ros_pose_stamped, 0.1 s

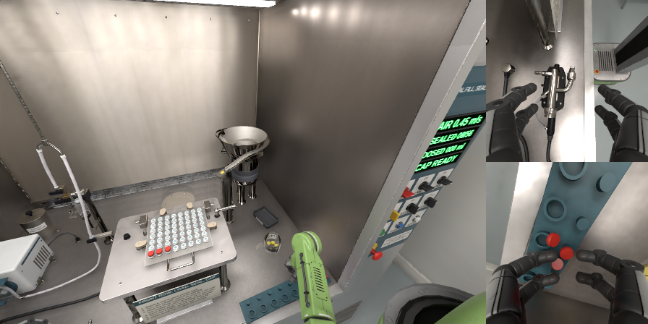R 448 -421 24, 10 -18 -98, 88 47 0, 24, tips 18 -20 131, 18 20 131, -18 20 131, -18 -19 130. L 465 411 155, -1 -50 -87, -100 1 0, 94, tips 19 55 146, 18 -55 147, -18 -55 146, -18 55 146. Base. Head -21 31. Camera 117 -32 837, 80 -31 -52, -36 -93 0
right_pose: {position: {x: 0.4476, y: -0.4208, z: 0.0241}, orientation: {x: 0.511, y: 0.854, z: -0.052, w: 0.088}}
right_gripper: {position: 0.0240}
right_thumb: {thumb_x: 0.0182, thumb_y: -0.0198, thumb_z: 0.1309}
right_index: {index_x: 0.0184, index_y: 0.0202, index_z: 0.1306}
right_middle: {middle_x: -0.0184, middle_y: 0.0201, middle_z: 0.1309}
right_ring: {ring_x: -0.0184, ring_y: -0.0193, ring_z: 0.1302}
left_pose: {position: {x: 0.4654, y: 0.4114, z: 0.1553}, orientation: {x: 0.681, y: -0.685, z: 0.182, w: 0.185}}
left_gripper: {position: 0.0939}
left_thumb: {thumb_x: 0.0187, thumb_y: 0.0551, thumb_z: 0.1462}
left_index: {index_x: 0.0184, index_y: -0.0548, index_z: 0.1467}
left_middle: {middle_x: -0.0184, middle_y: -0.0555, middle_z: 0.1463}
left_ring: {ring_x: -0.0184, ring_y: 0.0550, ring_z: 0.1463}
base: {forward: 0.0000, left: 0.0000, turn_left: 0.000}
head: {pan: -0.367, tilt: 0.540}

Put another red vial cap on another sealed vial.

right_pose: {position: {x: 0.4476, y: -0.4210, z: 0.0248}, orientation: {x: 0.511, y: 0.853, z: -0.053, w: 0.089}}
right_gripper: {position: 0.0226}
right_thumb: {thumb_x: 0.0182, thumb_y: -0.0173, thumb_z: 0.1309}
right_index: {index_x: 0.0184, index_y: 0.0178, index_z: 0.1306}
right_middle: {middle_x: -0.0184, middle_y: 0.0177, middle_z: 0.1310}
right_ring: {ring_x: -0.0184, ring_y: -0.0169, ring_z: 0.1308}
left_pose: {position: {x: 0.4652, y: 0.4115, z: 0.1554}, orientation: {x: 0.681, y: -0.685, z: 0.182, w: 0.185}}
left_gripper: {position: 0.0943}
left_thumb: {thumb_x: 0.0188, thumb_y: 0.0552, thumb_z: 0.1462}
left_index: {index_x: 0.0184, index_y: -0.0547, index_z: 0.1468}
left_middle: {middle_x: -0.0184, middle_y: -0.0561, middle_z: 0.1466}
left_ring: {ring_x: -0.0184, ring_y: 0.0554, ring_z: 0.1462}
base: {forward: -0.0001, left: 0.0000, turn_left: 0.000}
head: {pan: -0.365, tilt: 0.541}
